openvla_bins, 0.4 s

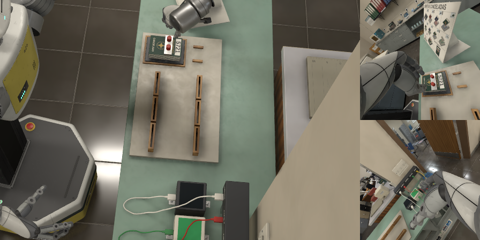R -334 233 1463, 66 -36 66, 55 83 -9, 104, tips 9 -10 133, 25 112 135, 7 113 135, -11 113 131. L -17 -322 1948, -7 46 88, 29 86 -43, 26, tips 15 -29 134, 26 -71 136, 7 -72 136, -11 -43 71. Base. Camera 1799, 7 -46 -89

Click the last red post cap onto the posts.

128 128 128 128 128 128 255 128 128 128 128 128 128 128 128 128 128 128 128 129 128 124 128 128 128 65 128 128 128 128 128 128 128 128 128 128 128 128 128 128 128
